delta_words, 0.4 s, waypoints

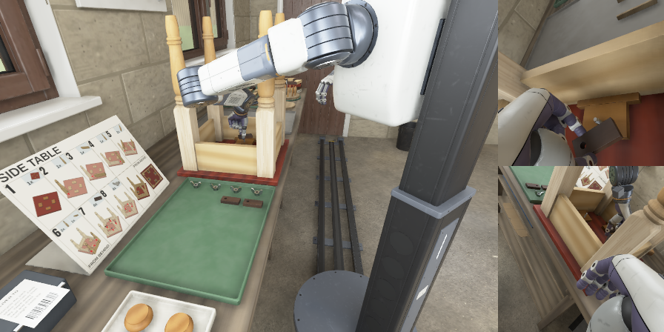R 356 319 1180, 0 99 -14, -93 -5 -37, 60, tips 15 9 124, 21 84 125, 4 85 126, -13 85 122, -28 87 109. L -46 439 1109, 1 100 1, 30 0 -96, 11, tips 15 -29 124, 15 -65 125, 7 -45 63, -10 -43 56, -22 -41 51. Base. Camera 1284, -2 47 88, 100 3 0

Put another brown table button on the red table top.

R right 0 open 1t500500500i500500500m500500500r500501500l500500500 L right 2 down 1 away 8 tipaway 0 close 11t501490498i501509498m500500500r500500500l501501501
